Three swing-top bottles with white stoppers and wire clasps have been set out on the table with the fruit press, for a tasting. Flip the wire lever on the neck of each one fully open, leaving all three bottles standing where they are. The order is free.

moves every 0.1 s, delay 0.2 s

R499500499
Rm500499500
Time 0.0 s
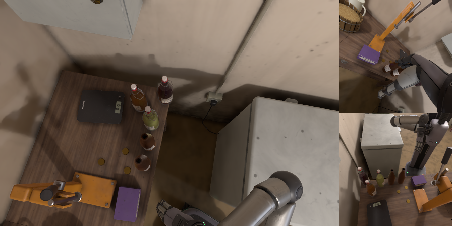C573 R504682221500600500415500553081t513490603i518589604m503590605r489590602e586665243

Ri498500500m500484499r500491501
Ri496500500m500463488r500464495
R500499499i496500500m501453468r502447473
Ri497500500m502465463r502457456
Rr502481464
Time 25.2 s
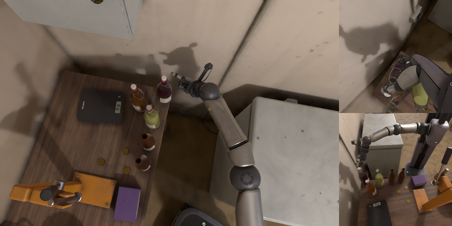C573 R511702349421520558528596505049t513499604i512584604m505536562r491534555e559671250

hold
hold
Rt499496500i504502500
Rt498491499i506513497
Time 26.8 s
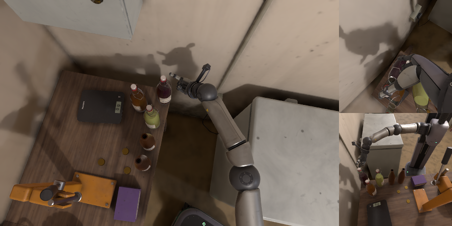C573 R508703349421521558529596504066t511490603i519600599m505536562r491534555e559671250

R485510496500501499500
R493507498
R497504498
Rt500503501
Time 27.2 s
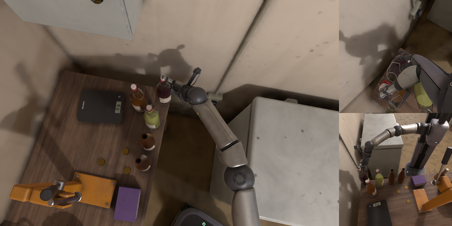C573 R502707347423523560531595504067t511489603i519600599m505536562r491534555e555671250

Rt500506502
R499501499t500509503
Rt500511503
Rt500513504
Rt500514504
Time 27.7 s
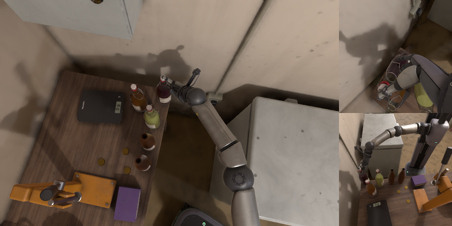C573 R501708347423523560531595504069t513487602i519600599m505536562r491534555e555672250

Rt499501500i494481506
Ri494478506
Ri496483504
Ri498489502
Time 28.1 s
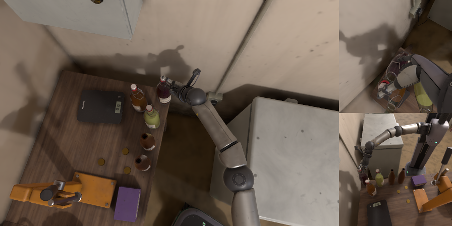C573 R502708347423522560531595504064t514487602i515591603m505536562r491534555e555672250

R498500498t499507503i498495501
Rt500514505i499490502m500500499
Rt500521506i499483502m500500497r500500498
Rt500524505i500478501
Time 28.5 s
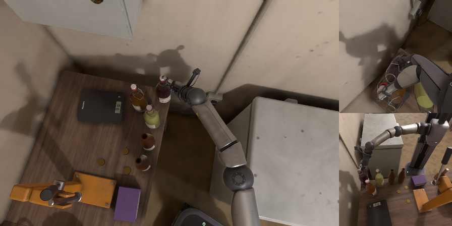C573 R502708347423523560531595504062t513485601i514583605m505536562r491534555e554672250

Rm500500497r500500497
Rt499523505m500500497
Rr500500498
Rt498523505m500500497r500500498
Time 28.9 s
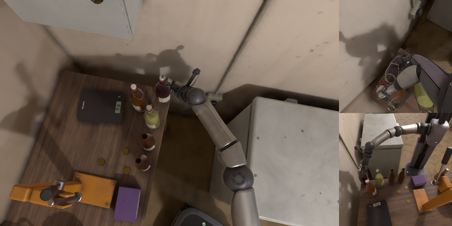C573 R501708347423523560531595504059t514487602i514581605m505536559r491534553e554672250

hold
Rm500500497r500500498
hold
R501500499500500498500r500501498
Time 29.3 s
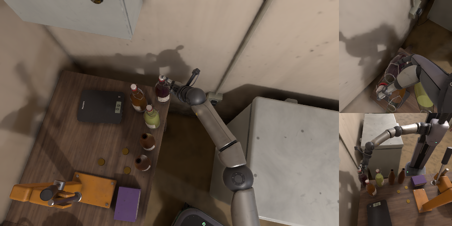C573 R501708347423523560531595504060t513486602i514580605m505536556r492534550e554672250

Rm500501499r500501498
R501499499501500497500
R501499498501500497500
Rt497524505m500501499r500501499
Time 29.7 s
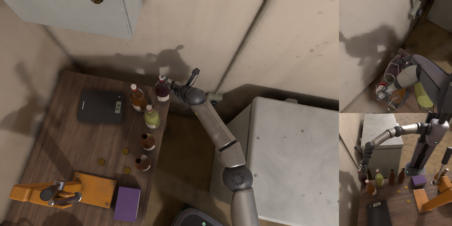C573 R501708347423524560532595504060t514486602i514580605m505537554r491535548e554672250

hold
R501500499
R501500499
hold
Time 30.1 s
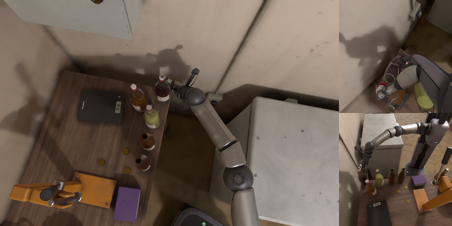C573 R501708347424525560534594504060t514487602i513580605m505538553r491536547e554671250

Rt496528505i502477500
R501500498501500498500t496535504i502470498
R502500499501500496500t496536504i502469498
R502500499501500495500
R502499499501500495500t495536504
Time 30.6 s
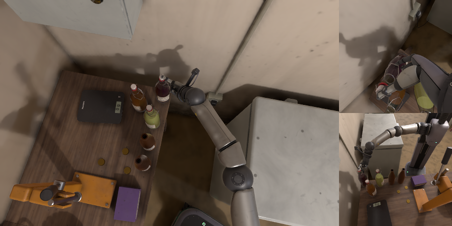C573 R502708347424525560534594504060t514487602i513579605m505538553r491536547e554671250

hold
Rt494536504i503469498
hold
R500501499500499498500
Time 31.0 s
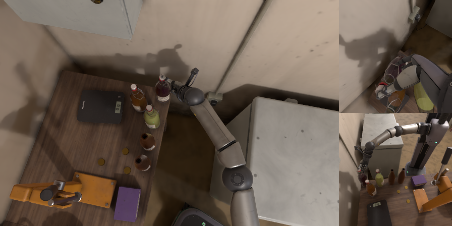C573 R502708347425527560537593505059t514487602i513579605m505538553r491536547e554671250

Rt499527503i499497500r500501500
Rt499517502i499510502
R501507501t498512502i498516502
Rt495512499i498522500m500499507r500498506
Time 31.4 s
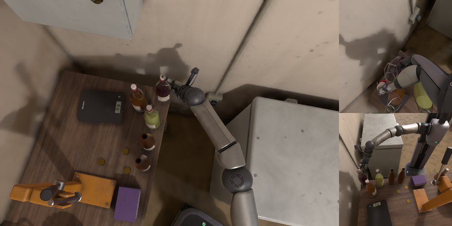C573 R502706347425527560537593505038t516494605i515551604m505538553r491536547e553671250

Rt494516499
R500501499t493514500i499515500r500499505
R500498499t492508502i500513500m500500505r500499504
R501493500499501500500t491506502
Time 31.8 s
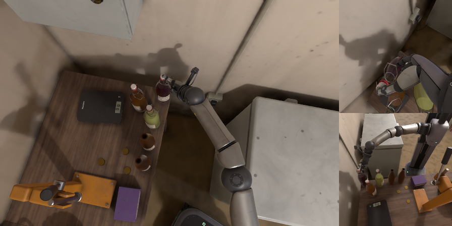C573 R502706347425527560538592505050t518493604i513574605m505537559r492534552e553671250

R500484501499503503500t492507502
R500474500498504506500t494509502r500500501
R500468500498505508500
R501469500498505507500t503497500
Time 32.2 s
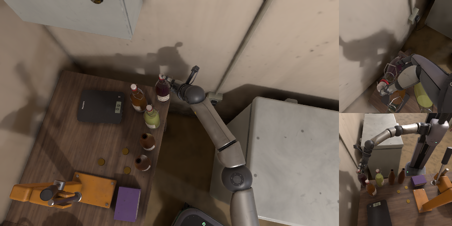C573 R502704348426527561537593503051t509497605i513585605m505537563r492534555e553670250

R501475500499503505500t505494499
R501482499
R501488499
hold
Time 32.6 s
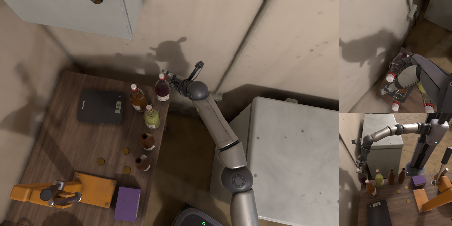C573 R503695348427523564530595500053t511496605i513585605m505537563r492534555e552667249

hold
R500498498
hold
hold
hold
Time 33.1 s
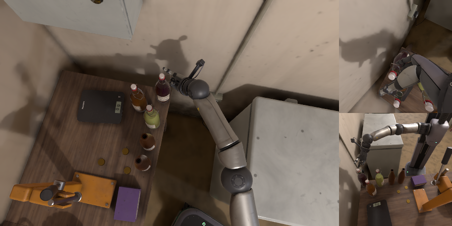C573 R503693349426523564530596500055t512494605i513586605m505537563r492534555e551666249

R506499495
R512499492501499499500i500498501
R515494487504496496500
R514488484509491493500i500499500
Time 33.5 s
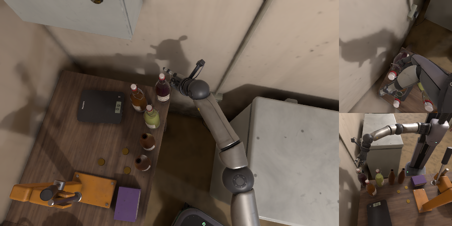C573 R503693348427523564530595500055t512494605i513586605m505537563r492534555e553666249

R505481482514485488500i500501500
R496477482519481485500
R486478484521478482500i500503499
R479481486522477481500
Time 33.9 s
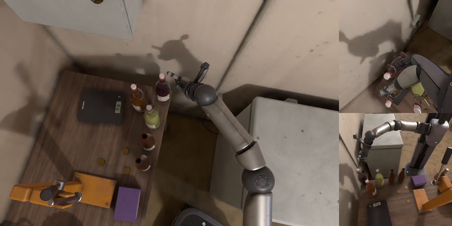C573 R507689343422523558538592514053t512494605i513582606m505537563r492534555e566664248

R472487490523476481500
R467492492523476481500
R465498495523476481500
R466502496523477481500
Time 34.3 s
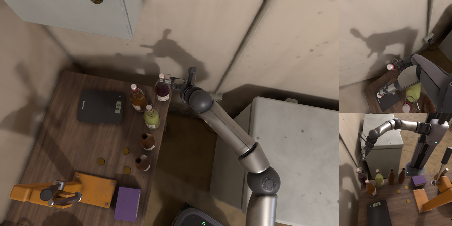C573 R500683339414528542548574547053t512494604i513582606m505537563r492534555e570663248

R468505497523477482500
R469508498522477482500
R469509499522477482500
R469511499522477482500
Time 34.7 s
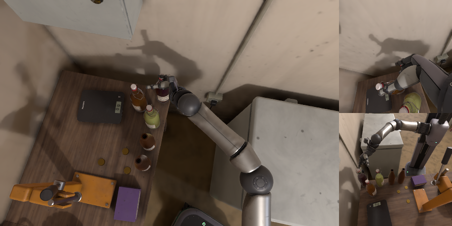C573 R490684337412537529545551573053t512494604i513582606m505537563r492534555e564662248

R471511499522478482500
R474510499521479483500
R479508499517483486500
R485506499513487490500
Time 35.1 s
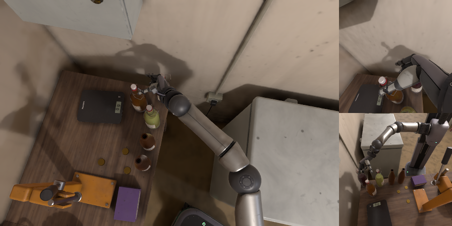C573 R478689337416552515528518594053t512494605i513582606m505537563r492534555e557663249

R491504499508492494500
R495501499
hold
hold
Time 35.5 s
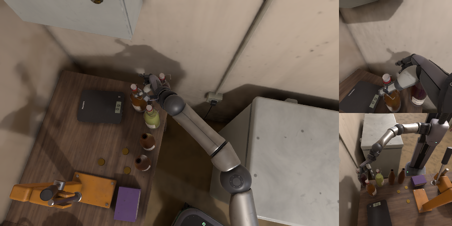C573 R473692337421560511515501599053t512494605i513582606m505537563r492534555e551666249

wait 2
R497503499t500508500i500495499
R494506499t500512500i500491499
R491510499t500511500
R491511499t500510500i500490500
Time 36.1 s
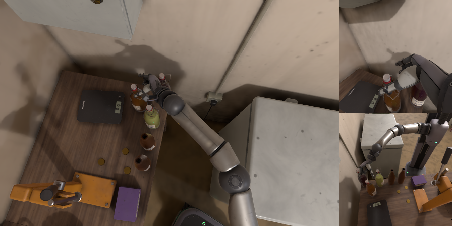C573 R473692337421560511514501599051t512496605i513581606m505537563r492534555e550666249

R491511500t500510500i500487500
R491510500t500510500i500488500
R494507500t500508500i500488500
R495504499t500508500i500488500
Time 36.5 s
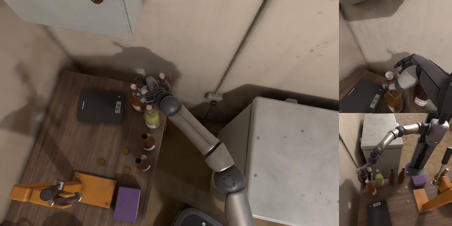C573 R470696338421560511514501599030t512510605i513567606m505537563r492534555e546669249

Rt500510500i500492500
Rt500511500i500494500
Rt501504498i501493498m500500499
Rt501511496i502484494m500500497r500500498
